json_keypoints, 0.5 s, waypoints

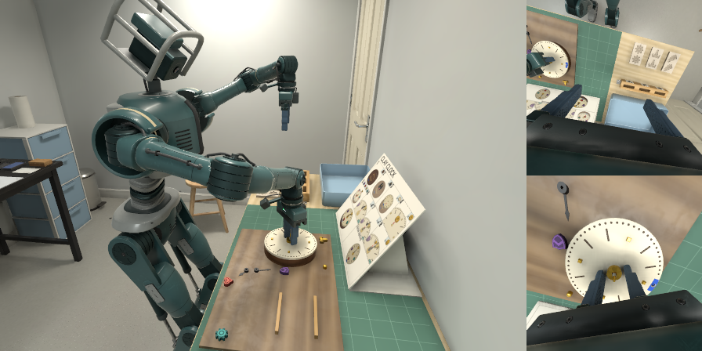R 461 -82 859, 0 0 -100, -54 84 0, 34. L 419 225 1158, 0 0 -100, 0 100 0, 110. Base. Camera 490 -903 1420, -13 91 -39, 99 14 -1
{"right": {"points": [460.9, -81.7, 978.7, 475.1, -104.9, 858.7, 446.2, -59.4, 858.6]}, "left": {"points": [419.9, 225.9, 1278.0, 419.3, 290.4, 1157.7, 419.4, 160.4, 1158.3]}, "base": [0.0, 0.0, 0.000]}

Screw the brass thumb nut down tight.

{"right": {"points": [461.2, -81.8, 978.6, 467.4, -89.9, 858.7, 454.9, -74.3, 858.6]}, "left": {"points": [420.2, 225.8, 1278.3, 419.5, 290.3, 1158.0, 419.6, 160.3, 1158.5]}, "base": [-0.1, -0.1, 0.000]}
